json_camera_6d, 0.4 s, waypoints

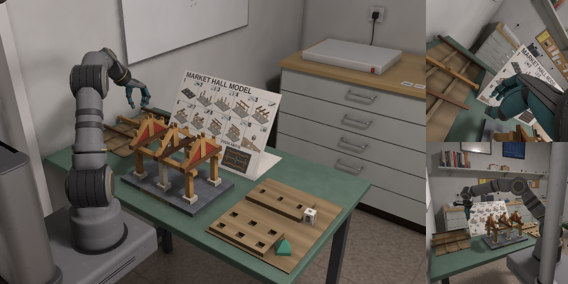R -269 -135 1538, 1 88 47, 81 -28 51, 24, tips 13 21 104, 18 57 105, 3 58 105. Base. Camera 803, 0 -88 -48
{"arm": {"position": [-0.269, -0.135, 1.538], "rotation": [-0.584, -0.379, 0.718, 0.812, -0.281, 0.512], "gripper": 0.024, "thumb": [0.013, 0.021, 0.104], "index": [0.018, 0.057, 0.105], "middle": [0.003, 0.058, 0.105]}, "base": [0.000, 0.000, 0.000]}

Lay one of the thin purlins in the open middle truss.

{"arm": {"position": [-0.328, -0.094, 1.646], "rotation": [-0.789, -0.288, 0.543, 0.614, -0.382, 0.690], "gripper": 0.024, "thumb": [0.013, 0.021, 0.104], "index": [0.018, 0.057, 0.105], "middle": [0.003, 0.058, 0.105]}, "base": [0.000, 0.000, 0.000]}
